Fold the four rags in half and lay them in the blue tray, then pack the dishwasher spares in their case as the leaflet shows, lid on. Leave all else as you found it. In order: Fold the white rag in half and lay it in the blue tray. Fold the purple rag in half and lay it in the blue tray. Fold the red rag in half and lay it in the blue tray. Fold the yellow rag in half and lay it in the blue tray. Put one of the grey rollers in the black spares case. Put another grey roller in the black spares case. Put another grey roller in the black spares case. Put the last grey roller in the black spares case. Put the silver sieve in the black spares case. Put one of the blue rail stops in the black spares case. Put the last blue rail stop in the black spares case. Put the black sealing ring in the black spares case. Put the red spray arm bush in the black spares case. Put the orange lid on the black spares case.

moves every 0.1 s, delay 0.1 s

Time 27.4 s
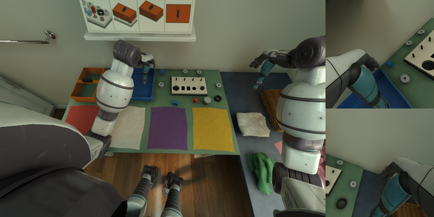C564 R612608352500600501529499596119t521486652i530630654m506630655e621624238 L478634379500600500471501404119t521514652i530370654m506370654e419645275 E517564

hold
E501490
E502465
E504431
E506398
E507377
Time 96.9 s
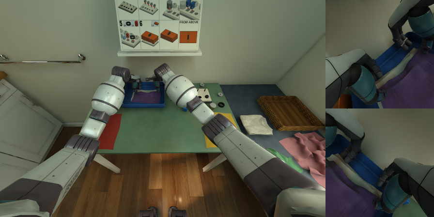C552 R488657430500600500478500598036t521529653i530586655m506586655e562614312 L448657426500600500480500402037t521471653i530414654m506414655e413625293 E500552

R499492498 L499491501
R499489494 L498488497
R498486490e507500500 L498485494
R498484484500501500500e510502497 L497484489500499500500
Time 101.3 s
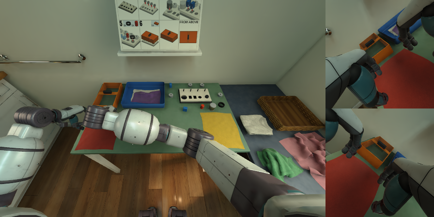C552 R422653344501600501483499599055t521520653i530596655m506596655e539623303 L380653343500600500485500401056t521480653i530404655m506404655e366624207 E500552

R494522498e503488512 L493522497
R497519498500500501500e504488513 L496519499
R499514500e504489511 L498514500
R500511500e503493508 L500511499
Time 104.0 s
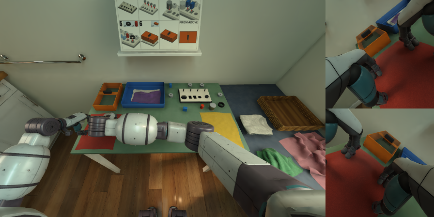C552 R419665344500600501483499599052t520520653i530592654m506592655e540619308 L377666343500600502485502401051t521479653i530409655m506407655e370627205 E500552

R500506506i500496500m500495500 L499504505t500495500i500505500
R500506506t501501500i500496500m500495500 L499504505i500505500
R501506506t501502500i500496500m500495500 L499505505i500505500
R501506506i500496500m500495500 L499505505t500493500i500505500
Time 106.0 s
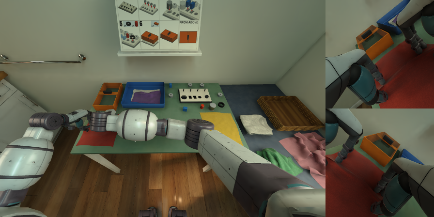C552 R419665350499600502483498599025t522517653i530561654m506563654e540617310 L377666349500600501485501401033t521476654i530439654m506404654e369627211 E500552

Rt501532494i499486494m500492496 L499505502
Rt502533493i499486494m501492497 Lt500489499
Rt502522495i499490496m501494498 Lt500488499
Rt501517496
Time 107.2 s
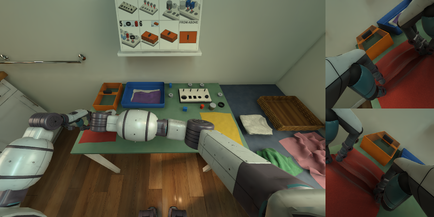C552 R419666350499600502483498599000t521542651i532553651m507552650e540617310 L377665349500600501485501401022t521463655i530437655m506404655e369627211 E500552

Ri497492496 Lt500489499
Lt500487498
Ri496494497 Lt500486498
Lt500494497i500493500m500514500
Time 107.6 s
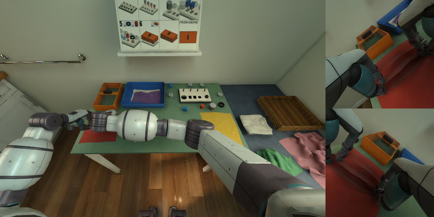C552 R419666350499600502483498599000t521542651i533552651m507552650e540617310 L377665349500600501485501401018t521459655i530437655m506404655e369627211 E500552

R501500502t502511497i497501500m499507502 L500502502t500503497i500484501m500515501
R501495502t501497501i500515503m499520504 L500497502t500507497i500481500m500511500
R501490501t501487502i500531503m499532504e501492507 L500491501t501512498i500485500m500500499
R500487499t501485502i500527502e501487511 L500488499t500511500i500488499m500494499
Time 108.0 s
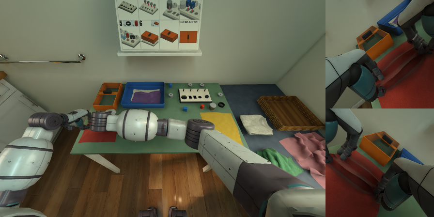C552 R420664349500600502484498599010t522539652i531567654m506572654e540616310 L378664349500600502485502401027t521466652i530419655m506418655e369627210 E500552

R500488498i499520500m500516500e500489509 L500487498500500500500
R500489499499500500500i499509500m500506500 L499489498t500503501
R500493500 L499493500i500499500
L500498500
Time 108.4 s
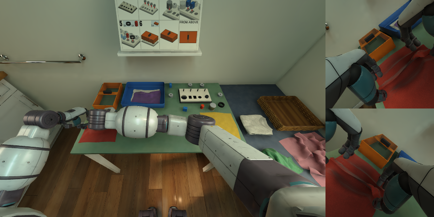C552 R420659349499600502484498599039t522528653i530587655m506588654e540613313 L377659349500600502486502401040t521473653i530412654m506412654e368626211 E500552

hold
hold
hold
hold
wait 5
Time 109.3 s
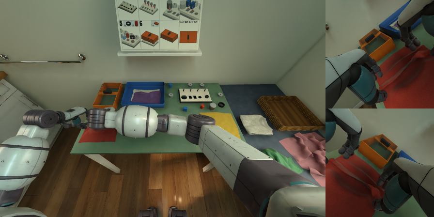C552 R420659349500600501484498599040t522528653i530588655m506588654e540613313 L377659349500600502485502401040t521473653i530412654m506412654e367626211 E500552

R499503499 L500502500
R499505499 L500505500
R499507499e499498502 L500508499
R499508500e500494505 L500509499
R499510500e500492506 L500510499
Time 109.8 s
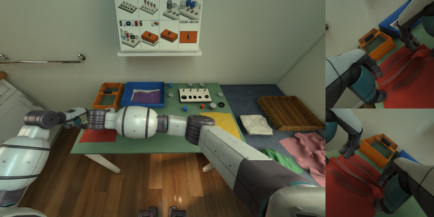C552 R419661349500600501484499599040t522528653i530588655m506588654e540612313 L378661349500600502485502401040t521473653i530412654m506412654e368626210 E500552

R499510499e499493505 L500510499
R499508499e499497503 L500509499
R499507499 L500507500
R499506499 L500505500
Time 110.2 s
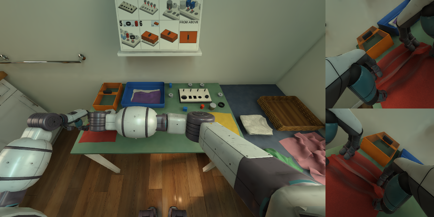C552 R419665349500600502484498599040t522528653i530588655m506588654e540611314 L378665348500600502485502401040t521473653i530412654m506412654e369627209 E500552

L500503500
R500504499
Rt500500501
hold
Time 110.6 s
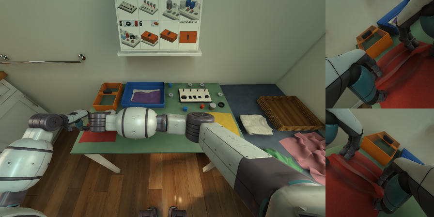C552 R419665349499600502484498599039t522528653i530588655m506588654e540611315 L377666348500600502485502401040t521472653i530412654m506412654e369627210 E500552

hold
Rt500502500i500496500m500497500 Lt500496500i500503500m500503500
Rt500505500i500494500m500495500 Lt500495500i500504500m500505500
Rm500495500 Li500504500
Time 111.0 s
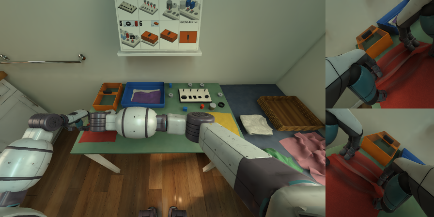C552 R418665349499600501484499599037t521529653i530587655m506585655e540611315 L377666348500600501485501401037t521471653i530414654m506414654e369627210 E500552

Rt500506500i500493500m500495500 Lt500495500i500505500m500505500
Rt500506500i500494500m500495500 Lt500494500i500504500m500505500
R500504502i500494500m500495500 Li500505500m500505500
Rt501507500i500493500m500495500 Lt501493499i500505500m500505500
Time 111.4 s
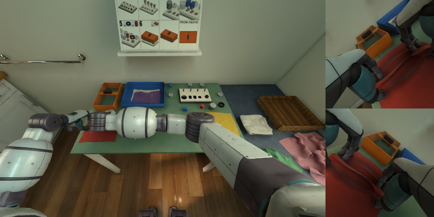C552 R418665348499600501483499599026t521532654i530578655m506579655e539611315 L377665348500600501485501401029t521470654i530420655m506421654e369627210 E500552

Rt501508499i500494500m500495500 Lt501492499i500505500m500505500
Rt501510499i500493500m500495500 Li500505500m500505500
Rt501511499i500493500m500495500 Lt500492499i500505500m500505500
Ri500493500m500495500 Li500505500m500505500
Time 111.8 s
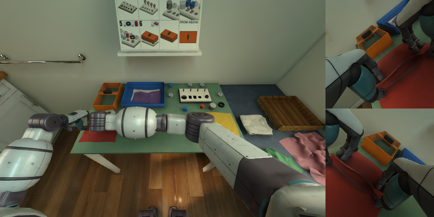C552 R418665348499600500483499599016t521534655i530570655m506573655e539611315 L377665348500600501485501401020t521467654i530426655m506427655e369627210 E500552

Rt501511499i500492499m500495500 Lt500492500i500505500m500505500
Rt501512499i500492499m500494500 Li500505500m500505500
Rt501512499m500494500 Lt500492500i500506500m500505500
Rt501514498m500494499 Lt500490499i500506500m500506500
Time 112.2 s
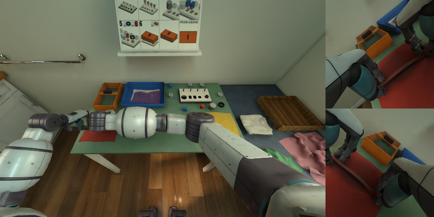C552 R418665348499600500483499599006t521538655i530562655m506566655e539611315 L377665348500600501485501401011t521464655i530432655m506433655e369627210 E500552

Rt500515498m500494500 Lt500488499i500506500m500506500
Rt500514498 Lt500488498i500506499m500505499
Rt501515497i500497499m500497499 Lt501493498i500503499m500502499
Rt502525492i499489496m501494496 Lt502483495i499510496m500506497
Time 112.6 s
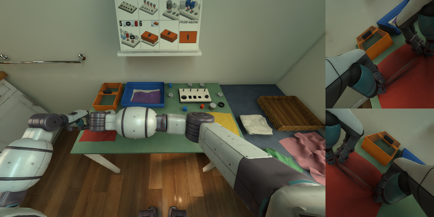C552 R418665348499600501483499599001t521541656i530562655m506563656e539611315 L378665348500600502485502401001t521458655i530437655m506436655e369627210 E500552

Rt503534488i499483493m501490495 Lt503475492i499514494m501509496
Rt503536486i499481492m501489494 Lt504468488i499517492m501511495
hold
Lt504468488
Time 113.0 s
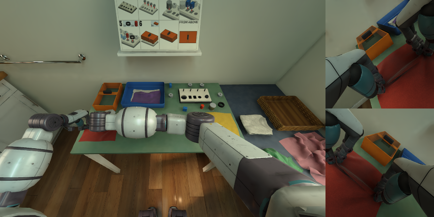C552 R418665348499600501483499599000t520542655i526561654m506563655e539611315 L378665348500600502485502401000t520458654i527440654m506440654e369627210 E500552

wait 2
R502504502 L498503500
R501503502 L498501500
R501500502 L498499501
R501497502 L499496501
R501494501 L500493500
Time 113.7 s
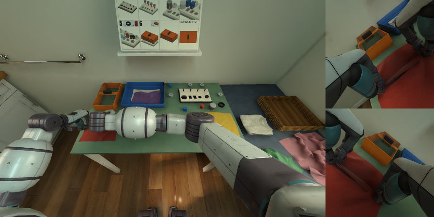C552 R418664348499600501484499599000t520542655i526560654m506563655e540611314 L378665348500600502485502401000t520457654i527440654m506441654e369627209 E500552

R500492500 L500491500
R499491500 L500490500
R499490500 L500490500
R499491500 L501491500
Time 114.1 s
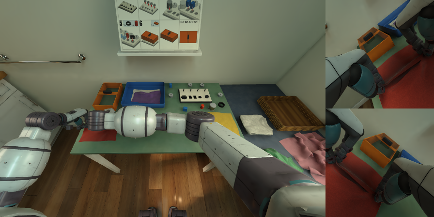C552 R418661349499600501484499599000t520542655i526561654m506563655e539610315 L378661348500600502486502401000t520457654i527440654m506442653e368626210 E500552

R499491500e499494504 L501491500
R499491500 L501490500
R500491500 L501491500
R500495499 L501495499
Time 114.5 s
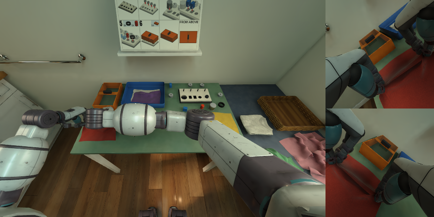C552 R418657349499600502484498599000t520542655i526561654m506563655e539608316 L378657348500600502485502401000t520457654i527440654m506442653e367625210 E500552

hold
hold
hold
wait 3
R500496500 L500496500
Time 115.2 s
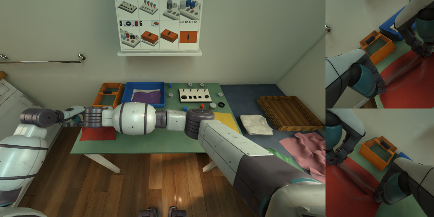C552 R418656349500600501484499599000t520542655i526561654m506563655e539608317 L378656348500600502485502401000t520457654i527440654m506442653e366625210 E500552

R500491500 L500491500499501500500e499499504
R500485500e500484511 L500485501e496497506
R500481501499499500500e501475517 L500481501
R501474502e501476516 L500475501
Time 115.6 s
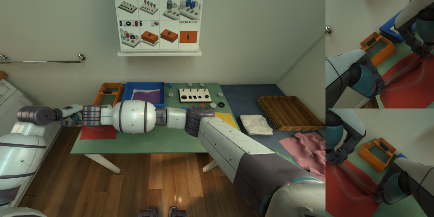C552 R418651349499600501483499599000t520542655i526561654m506562655e539602320 L378651348500600501485501401000t520457654i527440654m506442653e365623212 E500552

R501470501e500480512 L500470501499501500500
R501468500499499499500e500472516 L501468501
R502468501e500468518 L502467501
R504468503e502475514 L504469502
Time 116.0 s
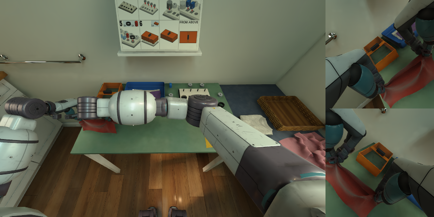C552 R418638349500600501482499598000t520542655i526561654m506562655e539591327 L379638349500600501484501401000t520457654i527440654m506442653e361619216 E500552

R507470504e506484509 L508471503
R514474505e513488507 L515475505
R523481507e521491506 L522481507
R528488509e527495504 L528487508499501500500
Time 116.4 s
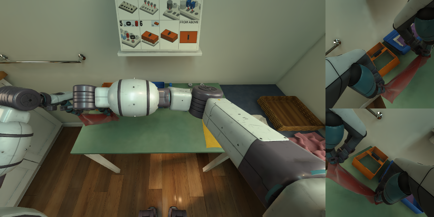C552 R424627351500600500482500598000t520542655i526561654m506562655e545586330 L385627350500600500484500401000t520457654i527440654m506442653e359617222 E500552

R530491510e529495503 L530490509
R530494509e531496502 L530494509
R530496508e531497501 L530497509
R530497508499499500500 L530497509
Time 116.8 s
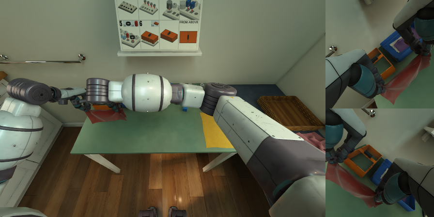C552 R436625354500600500482500598000t520542655i526561654m506562655e557584331 L397625354500600500483500401000t520457654i527440654m506442653e360618230 E500552

R531497509 L531497509
R531498510 L531498509500501500500
R531499510e531496498 L531499510
R530499510 L530499511
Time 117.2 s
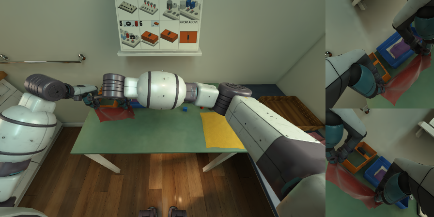C552 R449624358500600500481500598000t520542655i526561654m506562655e570584330 L409623358500600500482500402000t519457654i527440654m506442653e364621239 E500552

R530499511 L530499511
R530499512 L530499511
R530499513e529503492 L530499512
R530500513e528504491 L529499513
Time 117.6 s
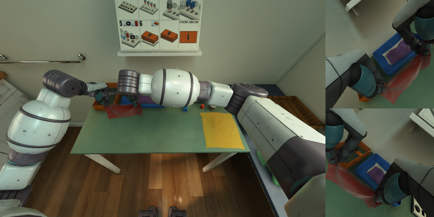C552 R461623363500600500481500598000t520542655i526561654m506562655e582583328 L422623363500600500482500402000t520457654i527440654m506442653e370623249 E500552

R529500513500499500500 L529500513501501500500
R529499514 L529499514
R528499514 L529500513
R526500513 L526499513
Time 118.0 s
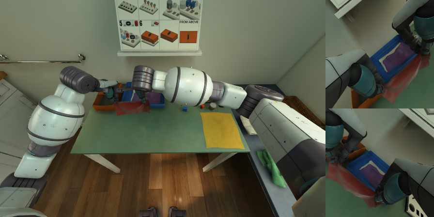C552 R473623369500600500480500598000t520542655i526561654m506562655e593583324 L434623369500600500481500402000t519457654i527440654m506442653e377626258 E500552

R522499512e520494494 L522500512
R519500510e516494495 L518500510
R515500509e513495496 L515500508
R511501506 L511500506
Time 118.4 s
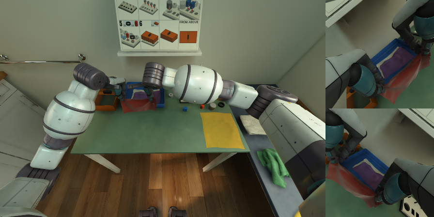C552 R481623373500600500480500598000t520542655i526561654m506562655e600581322 L442623373500600500481500402000t519457654i527440654m506442653e382627265 E500552

R508500504 L508500505
hold
R502500501
hold
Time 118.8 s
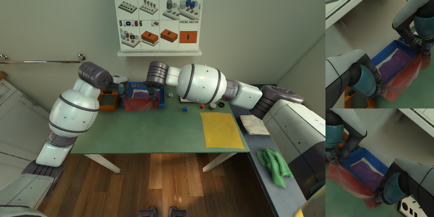C552 R483623375500600500480500598000t520542655i526561654m506562655e602581321 L444623374500600500481500402000t519457654i527440654m506442653e384627267 E500552

hold
L500500500
hold
hold
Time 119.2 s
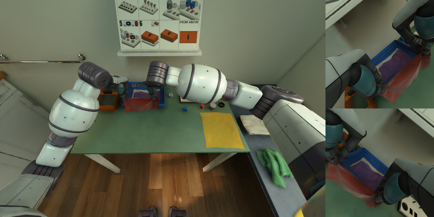C552 R484623375500600500480500598000t520542655i526561654m506562655e602581321 L444623374500600500481500402000t519457654i527440654m506442653e384627267 E500552

hold
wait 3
R500499503502500500500 L500499503501500500500
R499498506503500500500 L500498506503499499500
R499498511505501501500 L499497511505499499500
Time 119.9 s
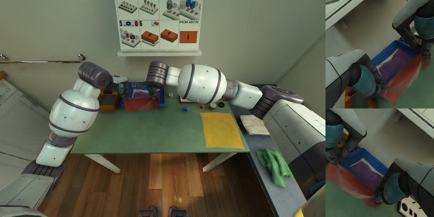C552 R483622376500600502480498598000t520542655i526561654m506562655e602581322 L444622376500600502482502402000t520457654i527440654m506442653e384627267 E500552

R500497514507501502500 L499497514507500499500
R500497518509501502500 L499497518509500498500
R500497521511500502500 L500497521510499498500
R500498523511500502500e502501499 L500497523511499498500
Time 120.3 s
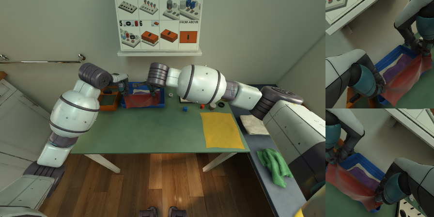C552 R483621384497599514481486597000t520542655i526560654m506562655e602582321 L443621383502599513483513402000t520457654i527440653m506442653e385628266 E500552

R500499524511501502500e502501499 L500498524511499498500
R500499524511501502500 L499500524511499498500
R500501523511501502500 L499501524511499498500
R500502523510500502500 L499502523511500498500
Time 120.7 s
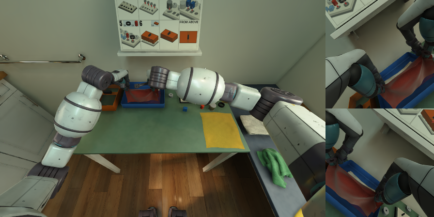C552 R483620394495596528483471594000t520542655i526560654m506562655e602583320 L443620394505596528484528405000t520457654i527441653m506442653e388631265 E500552

R500504524510500502500 L499503523511500498500
R500504524510500502500e498505498 L499504524510499499500
R500505524509501502500 L500505524509499499500
R501504524509501502500 L500505524509499499500
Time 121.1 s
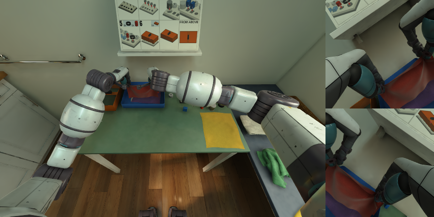C552 R483621405493591540484459590000t520542655i526560654m506562655e601585320 L443621404506591540485541410000t519457654i527441653m506442653e391633265 E500552

R501506524508501501500 L499507524509499499500
R501506524508500501500e495506500 L500506524508500498500
R500505524507500501500e494504501 L500504524507500499500t505468488
R500505524506500501500e493504501 L500504524506499499500
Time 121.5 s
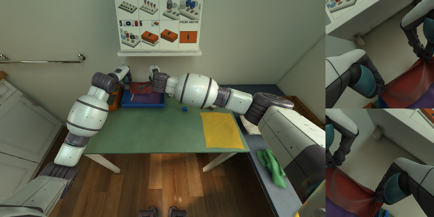C552 R483623415492587550485450585000t520542655i526560654m506563655e599588320 L443623414508587549487550414000t519457654i527441653m506442653e395634267 E500552

R500504524505501502500e491505501 L500504525506499499500
R500504525505501501500e491504502 L500504525505499499500
R500503525504500501500e491502503 L500503525504499499500
R500503525503500501500e490501504 L500504525503500500500
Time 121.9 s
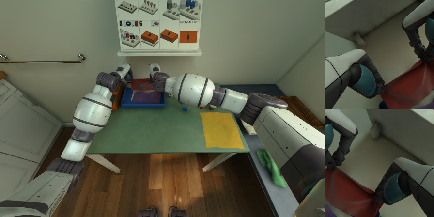C552 R482625425491583555487445582000t520542655i526560654m506563655e595589321 L443625425508583555488555417000t519457654i527441653m506442653e400634272 E500552

R501503525503501501500e489500504 L499504525503500500500
R500506524 L500506524
R500508523 L501509523501499500500
R500510520 L500510520
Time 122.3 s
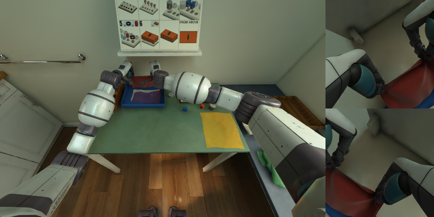C552 R482627436491582557488443581000t520542655i526560654m506563655e590589322 L443627435508582557489557419000t519457654i527441653m506442653e403632278 E500552

R501512516 L500512515
R500513510500500500500 L500511510500500500500
R499511505499500500500 L500511506499500500500
R500509502 L500509503
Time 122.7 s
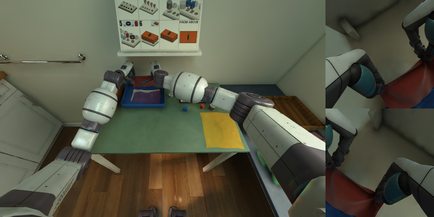C552 R482632440491583556488443582000t520542655i526560654m506563655e586591323 L443632440507583556489556418000t519457654i527441653m506442653e405631281 E500552

R501507502 L500507501
hold
L500502500
hold
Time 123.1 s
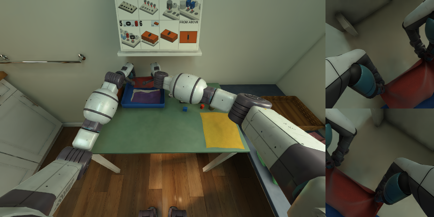C552 R483634441491583556488444582000t520542655i526560654m506563655e585592323 L443634441507583556489556418000t519457654i527441653m506442653e406631281 E500552

hold
hold
hold
hold
hold
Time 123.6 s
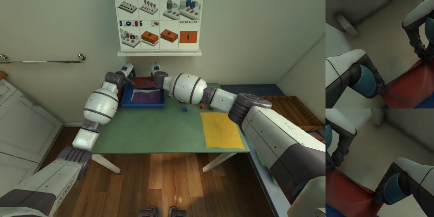C552 R483634441491583556488444582000t520542655i526560654m506563655e586592323 L443634441507583556489556418000t519457654i527441653m506442653e406631281 E500552

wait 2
R499501499499500500500e500496502 L500501499499500500500
R499503498498500499500 L500502498498500500500
R500504497498500499500 L500504497498500500500
R500505496497500500500 L500505496498500500500
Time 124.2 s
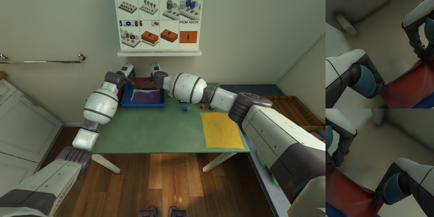C552 R482635440492584554487445583000t520542655i526560654m506563655e585591323 L443635440507584554489555417000t519457654i527441653m506442653e405631281 E500552

R500505495497500500500 L500506495497500500500
R500504494497500500500 L500504494497500501500
R501504494497500499500 L500504494497500501500
R501504494 L500504493497500500500
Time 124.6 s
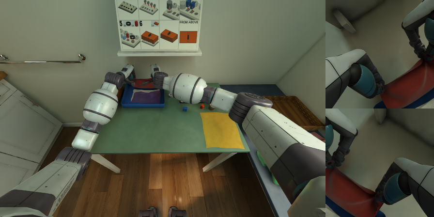C552 R482637438492586551487448585000t520542655i526560654m506563655e586591323 L443637438507586551488552415000t519457654i527441653m506442653e405631280 E500552

R500504494498500500500 L500504494
R500505494497500500500 L500505494498500500500
R500505495 L500505495498500501500
R500506496498500499500 L500506496498500501500
